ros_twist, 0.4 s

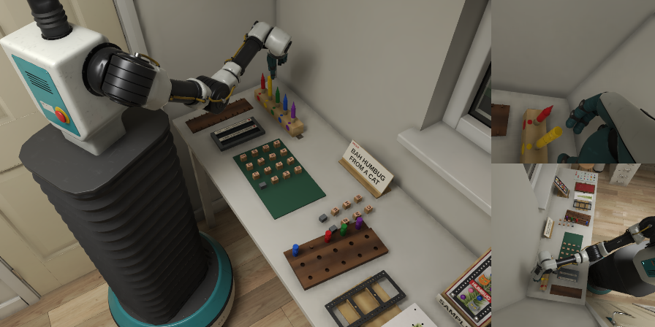R 652 -151 954, 0 5 -100, 84 54 2, 35, tips 15 22 124, 23 72 125, 7 71 125, -10 41 61, -22 40 56. Base. Camera -430 -847 1850, 53 42 -74, 57 -82 -7

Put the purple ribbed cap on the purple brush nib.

twist: {linear: {x: -0.112, y: -0.227, z: -0.024}, angular: {x: -0.04, y: 0.01, z: -0.38}}
gripper: {position: 0.035}
thumb: {thumb_x: 0.000, thumb_y: 0.000, thumb_z: 0.000}
index: {index_x: 0.000, index_y: -0.003, index_z: 0.000}
middle: {middle_x: 0.000, middle_y: 0.000, middle_z: 0.000}
ring: {ring_x: 0.000, ring_y: -0.001, ring_z: 0.003}
little: {little_x: -0.001, little_y: 0.000, little_z: 0.004}
cmd_vel: {linear: {x: 0.000, y: 0.000}, angular: {z: 0.000}}
